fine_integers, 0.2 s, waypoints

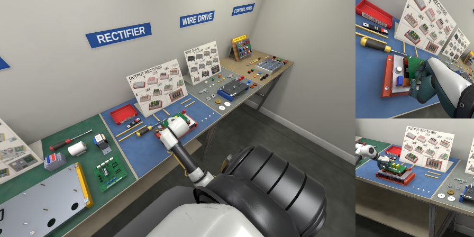R 424 -314 80, 8 -3 -100, 88 -46 8, 6, tips 18 32 107, 18 62 108, 6 43 74, -10 42 64, -21 39 59. Base. Head -39 48. Camera 51 -54 698, 52 -42 -74, -63 -77 0
42417,-31425,7985,26270,15921,730,624,1766,3163,10658,1809,6225,10817,649,4348,7368,-1037,4180,6368,-2142,3888,5872,0,0,0,-6853,8384

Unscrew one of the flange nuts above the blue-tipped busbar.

42372,-31232,7875,27870,12542,514,648,1777,3176,10666,1797,6238,10823,571,4350,7440,-1025,4179,6468,-2130,3896,5967,2,-1,1,-6774,8376
